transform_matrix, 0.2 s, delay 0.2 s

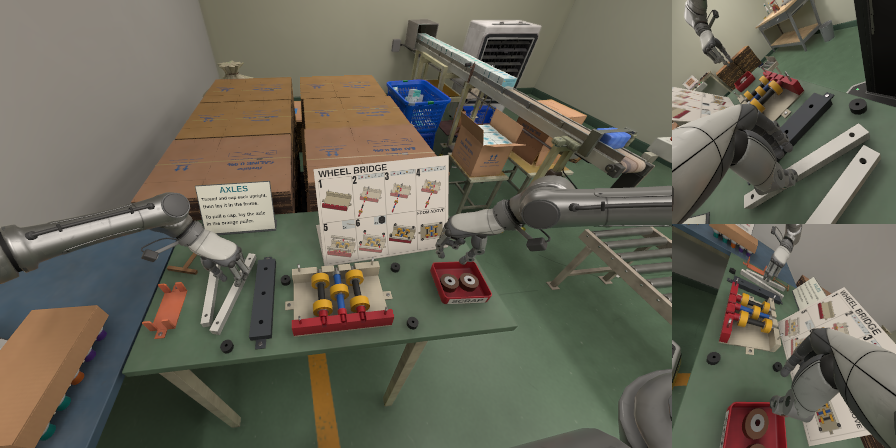R 501 -373 152, 0 0 -100, 56 83 0, 19, tips 15 26 134, 16 76 135, 7 47 80, -10 43 71. L 599 187 64, 0 -1 -100, 32 95 -1, 25, tips 15 -30 134, 25 -71 136, 7 -71 136, -11 -43 71. Base. Camera 137 -15 666, 71 -13 -69, -18 -98 0
right matrix: -0.831 0.556 0.000 0.501 0.556 0.831 0.000 -0.373 0.000 0.000 -1.000 0.152; gripper: 0.019; thumb: 0.015 0.026 0.134; index: 0.016 0.076 0.135; middle: 0.007 0.047 0.080; ring: -0.010 0.043 0.071
left matrix: -0.947 0.320 0.000 0.599 0.320 0.947 -0.008 0.187 -0.002 -0.007 -1.000 0.064; gripper: 0.025; thumb: 0.015 -0.030 0.134; index: 0.025 -0.071 0.136; middle: 0.007 -0.071 0.136; ring: -0.011 -0.043 0.071
base: 0.000 0.000 0.000

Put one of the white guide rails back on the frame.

right matrix: -0.831 0.556 0.001 0.500 0.556 0.831 0.002 -0.374 0.001 0.002 -1.000 0.152; index: 0.016 0.075 0.135; middle: 0.007 0.048 0.080
left matrix: -0.947 0.320 0.000 0.599 0.320 0.947 0.002 0.186 0.001 0.002 -1.000 0.057; gripper: 0.026; thumb: 0.015 -0.029 0.134; index: 0.025 -0.072 0.136
